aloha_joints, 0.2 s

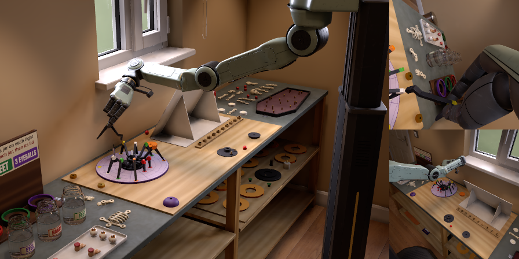R joints 25 57 36 61 -96 -128, 793 -109 198, 50 31 -81, -18 95 25, 0, tips 19 44 148, 22 66 151, 8 55 76, -13 51 67. Torso joints 623. Base. Camera 281 1857 979, 9 -92 -37, -100 -10 1
[0.436, 0.989, 0.621, 1.058, -1.672, -2.240, 0.00, 0.019, 0.044, 0.148, 0.022, 0.066, 0.151, 0.008, 0.055, 0.076, -0.013, 0.051, 0.067, 0.623, 0.000, 0.000, 0.000]

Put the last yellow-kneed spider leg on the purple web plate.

[0.436, 0.987, 0.640, 1.060, -1.681, -2.225, 0.00, 0.022, 0.053, 0.145, 0.024, 0.055, 0.147, 0.008, 0.055, 0.076, -0.013, 0.051, 0.068, 0.601, 0.000, 0.000, 0.000]
